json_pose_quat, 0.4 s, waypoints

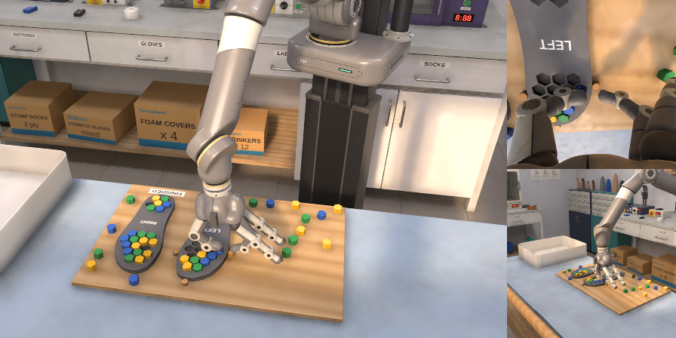R 662 34 38, -3 8 -100, -37 93 9, 18, tips 0 -20 154, 30 125 157, 0 21 160, -30 124 157. Base. Camera 1385 535 862, -71 -42 -56, -52 86 1
{"arm": {"position": [0.662, 0.034, 0.038], "rotation": [0.007, 0.189, -0.981, -0.044], "gripper": 0.018, "thumb": [0.000, -0.020, 0.154], "index": [0.030, 0.125, 0.157], "middle": [0.000, 0.021, 0.160], "ring": [-0.030, 0.124, 0.157]}, "base": [0.000, 0.000, 0.000]}

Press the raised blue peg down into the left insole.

{"arm": {"position": [0.651, 0.050, 0.053], "rotation": [0.012, 0.184, -0.982, -0.049], "gripper": 0.035, "thumb": [0.000, -0.034, 0.162], "index": [0.030, 0.124, 0.158], "middle": [0.000, 0.024, 0.160]}}
